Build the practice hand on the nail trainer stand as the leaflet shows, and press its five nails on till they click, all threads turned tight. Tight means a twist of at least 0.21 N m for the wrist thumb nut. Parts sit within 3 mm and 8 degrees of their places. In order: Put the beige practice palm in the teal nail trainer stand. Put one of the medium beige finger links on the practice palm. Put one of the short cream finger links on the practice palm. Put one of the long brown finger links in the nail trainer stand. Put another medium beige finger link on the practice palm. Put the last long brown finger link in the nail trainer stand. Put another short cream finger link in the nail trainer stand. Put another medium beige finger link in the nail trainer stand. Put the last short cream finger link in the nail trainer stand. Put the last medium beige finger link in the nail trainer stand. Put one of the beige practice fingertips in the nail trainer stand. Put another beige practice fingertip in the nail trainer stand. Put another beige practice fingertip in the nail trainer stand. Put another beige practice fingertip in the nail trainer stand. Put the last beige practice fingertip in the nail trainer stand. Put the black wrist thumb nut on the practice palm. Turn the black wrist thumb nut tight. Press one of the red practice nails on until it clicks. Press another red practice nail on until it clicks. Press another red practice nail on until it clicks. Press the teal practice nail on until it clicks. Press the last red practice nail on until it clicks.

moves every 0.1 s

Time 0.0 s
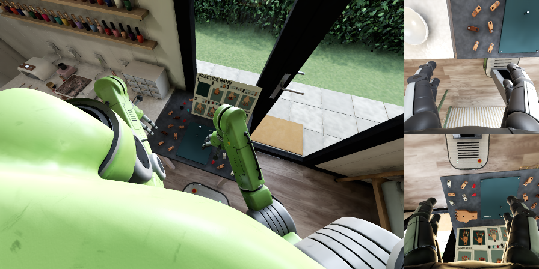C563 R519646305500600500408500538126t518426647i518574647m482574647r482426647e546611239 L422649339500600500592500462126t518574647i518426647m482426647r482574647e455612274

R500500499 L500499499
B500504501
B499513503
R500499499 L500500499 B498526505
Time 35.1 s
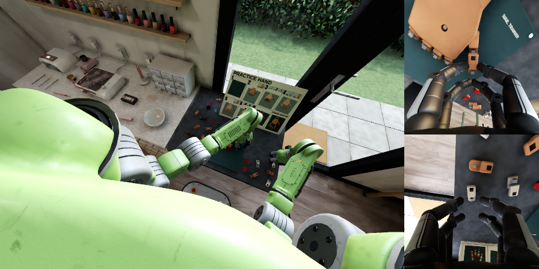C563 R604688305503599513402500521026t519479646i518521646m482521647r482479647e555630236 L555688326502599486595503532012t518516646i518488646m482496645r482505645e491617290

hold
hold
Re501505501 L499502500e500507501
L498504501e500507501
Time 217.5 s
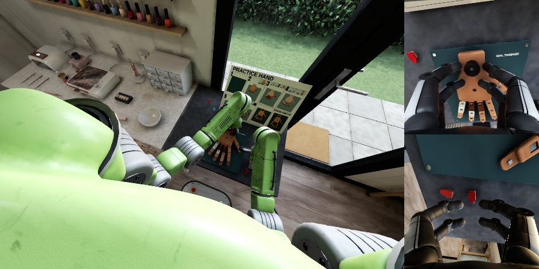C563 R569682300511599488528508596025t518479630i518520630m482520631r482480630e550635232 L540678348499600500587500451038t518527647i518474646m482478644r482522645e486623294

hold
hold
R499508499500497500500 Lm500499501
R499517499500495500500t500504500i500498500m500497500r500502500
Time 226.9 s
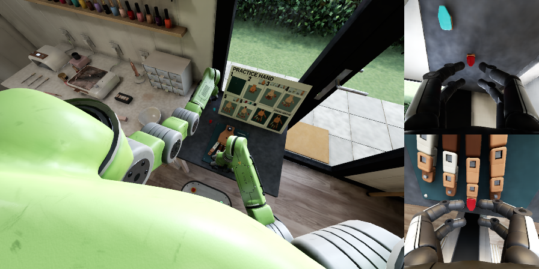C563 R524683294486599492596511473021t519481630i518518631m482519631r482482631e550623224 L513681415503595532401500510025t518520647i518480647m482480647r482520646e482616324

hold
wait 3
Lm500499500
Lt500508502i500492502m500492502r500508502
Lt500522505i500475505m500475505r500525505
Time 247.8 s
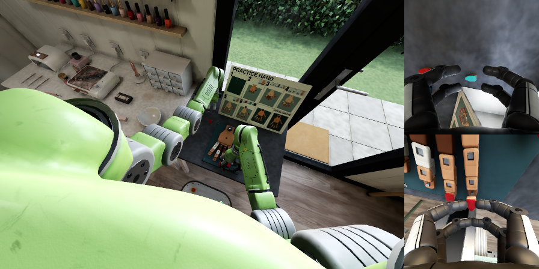C563 R534680292486594469598510484011t518487630i518513630m482505630r482494630e549617234 L516683394500600500515500599036t518526631i518474631m482474631r482526631e484613324

R500500500
R500503501503502500500
R500506503505504501500
R500505502
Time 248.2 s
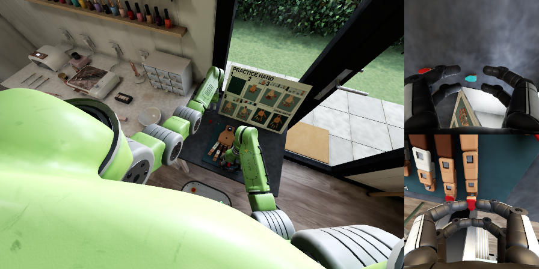C563 R534681292484595473598511481011t518487630i518513630m482505630r482494630e549618232 L516683394500600500515500599036t518526631i518474631m482474631r482526631e484613324

R500503501
R500501501
R500501500
R501501499
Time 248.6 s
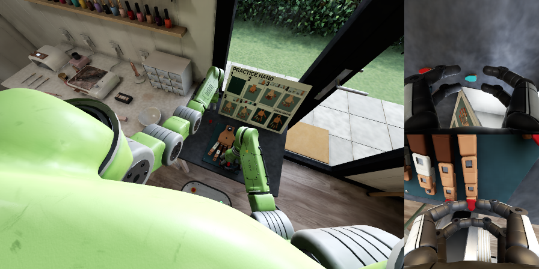C563 R534682293484595474597511481011t518487630i518513630m482505630r482494630e549619233 L516683394500600500515500599036t518526631i518474631m482474631r482526631e484613324

hold
R501501499i499487492
R500501499i499487492
Rt501507497i499486491
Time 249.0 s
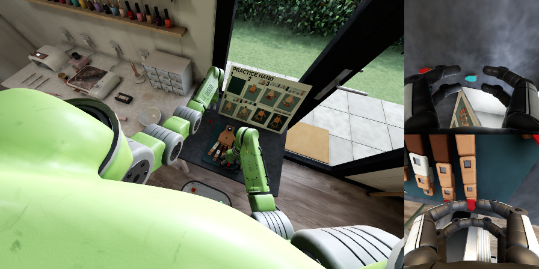C563 R534683293484595474597511481011t518487630i518513630m482505630r482494630e549619232 L516683394500600500515500599036t518526631i518474631m482474631r482526631e484613324

Ri499486491
Ri499487492
Ri499487492
Rt500509496i499484490m500485491r500515491
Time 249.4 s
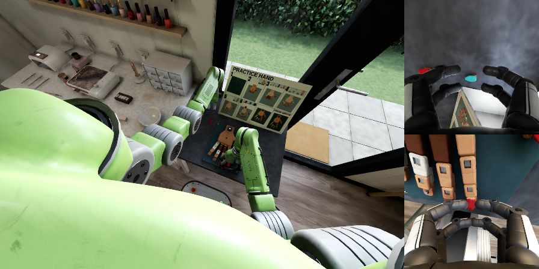C563 R534683293484595474597511481011t519487630i518513630m482505630r482494630e549619232 L516683394500600500515500599036t518526631i518474631m482474631r482526631e484613324

R499500499t500514492i499478483m500479484r500522484
R499501499500498501500i499476482m500477483r500523483
R500502499t499515491i499475482r500524482
R500503499i499475482
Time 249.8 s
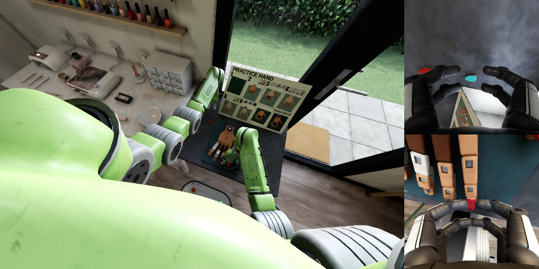C563 R534683293483595474598512482010t519487630i518513630m482504630r482494630e549619233 L516683394500600500515500599036t518526631i518474631m482474631r482526631e484613324

R500505498i499475482
R500506498
R500507498i499475482
R500508498i499475482
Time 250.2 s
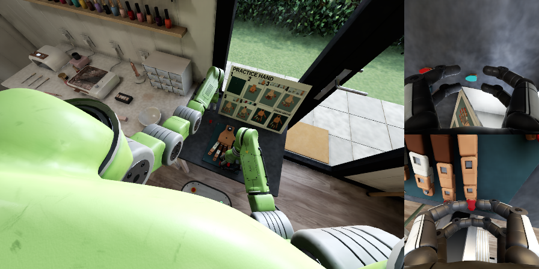C563 R534684294483595474598512483011t518487630i518514630m482505630r482495630e549620233 L516683395500600500515500599036t518526631i518474631m482474631r482526631e484613325

Ri499476483
Rt501516490i500477485
hold
hold
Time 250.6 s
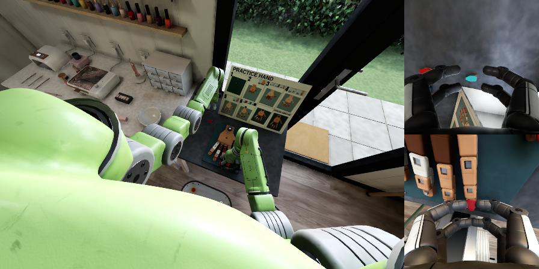C563 R534684294483595475598512483011t519487630i518514629m482505630r482495630e549620233 L516683395500600500515500599036t518526631i518474631m482474631r482526631e484613325

R500502498 L500499500
R500498498t499513493i500482490m500481487r500519487
Rt500504497i500493497m500493496r500507496
Rt500499500i500500499m500500501r500500501
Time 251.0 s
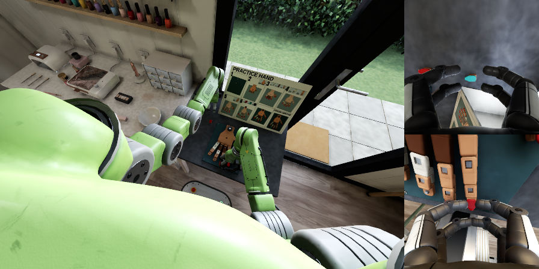C563 R534683293483595474598512483011t519487630i518514630m482505630r482494631e549620232 L516683394500600500515500599036t518526631i518474631m482474631r482526631e484613324

Rt500498500i500501499m500501500r500499500
Rt500498500i500502499m500501499r500499499
R500499498t500497500i500502500m500502499r500498499
Rt500494501i500506500m500506499r500494499
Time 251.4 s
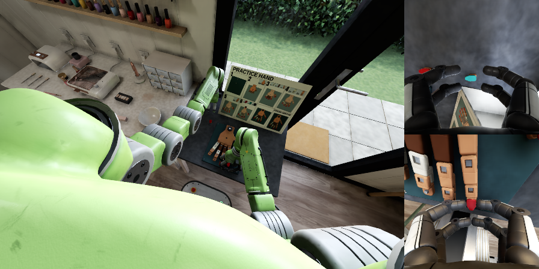C563 R534683293483595473598512482015t519484630i518516629m482507631r482492631e549620233 L516682395500600500515500599036t518526631i518474631m482474631r482526631e484613324

Rt500495500i500506501m500511500r500490500
Rt500498500i500503501m500510500r500491500
Rt500501500i500500501
Ri500498500
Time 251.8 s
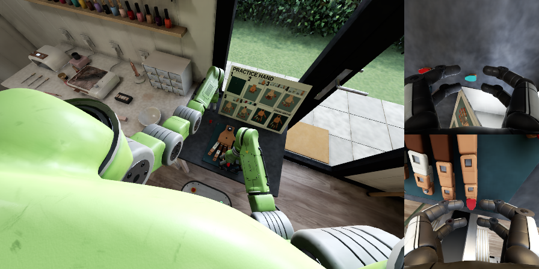C563 R534683293483595473598512482024t519480630i518520630m482517630r482483631e549620232 L516682394500600500515500599036t518526631i518474631m482474631r482526631e484613324

hold
R500498500i500499500
R500496500
R500494499
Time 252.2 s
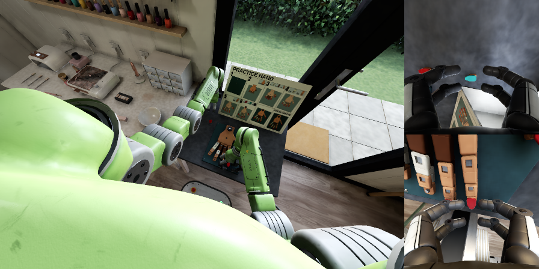C563 R534682293483595473598512482022t519481631i518519630m482518630r482482631e549619233 L516683394500600500515500599036t518526631i518474631m482474631r482526631e484613324

hold
hold
hold
R500489500 L500509498500498500500
